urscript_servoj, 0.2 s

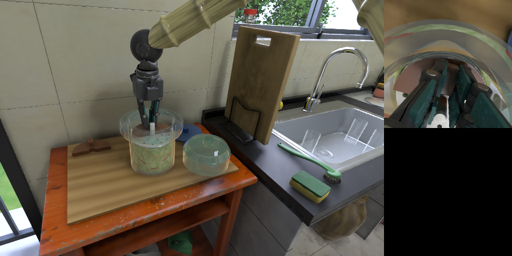R joints 139 30 27 104 -53 -55 -121, 752 -252 134, 5 -3 -100, -35 -94 1, 14. Torso joints 536. Camera 253 117 463, 56 -66 -50, -74 -67 7
servoj([2.4337, 0.5281, 0.4661, 1.8090, -0.9225, -0.9655, -2.1134])
rq_move(224)
set_torso([0.536])

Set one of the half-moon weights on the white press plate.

servoj([2.4318, 0.5284, 0.4655, 1.8085, -0.9231, -0.9641, -2.1139])
rq_move(189)
